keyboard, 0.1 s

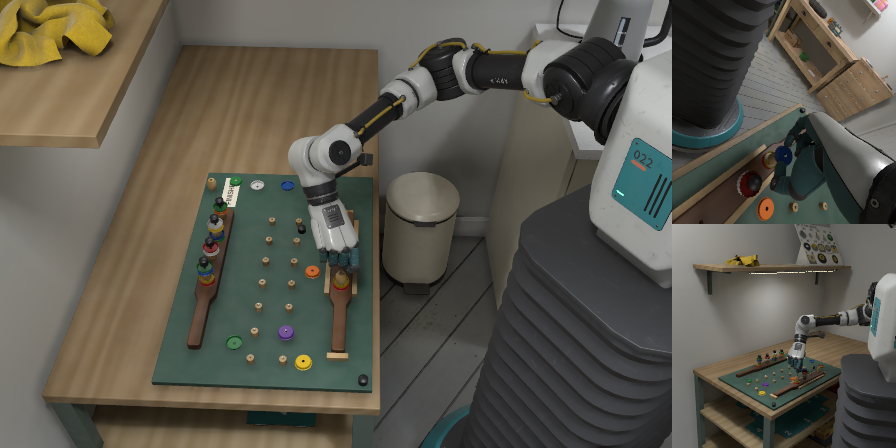R 15 958 843, 1 100 0, 40 0 -91, 15, tips 17 25 107, 18 66 108, 7 45 64, -10 41 58, -21 41 53. Base. Camera 1048, 0 71 70, 100 0 0

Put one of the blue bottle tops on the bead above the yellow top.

> f1 s2 x15
